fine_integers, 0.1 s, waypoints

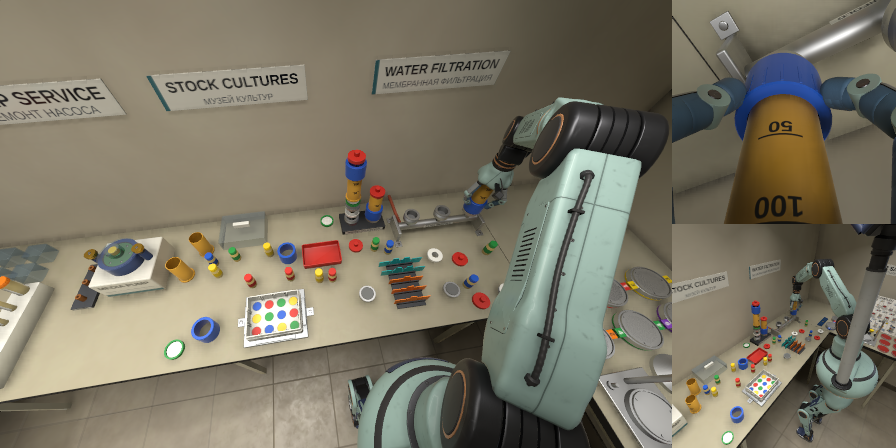R 515 -353 140, 1 0 -100, 83 55 0, 54, tips 0 -34 146, 29 16 146, -32 19 146. Base. Head -9 54. Camera 42 199 770, 57 -9 -81, -15 -99 0
51515,-35290,13996,14794,27639,22,5358,0,-3387,14613,2905,1612,14601,-3182,1942,14625,0,0,0,-1500,9501

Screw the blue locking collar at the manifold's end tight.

51515,-35290,13996,21362,22982,122,3858,0,-1852,14112,859,532,13741,-1089,646,13833,2,-7,-6,-1493,9500
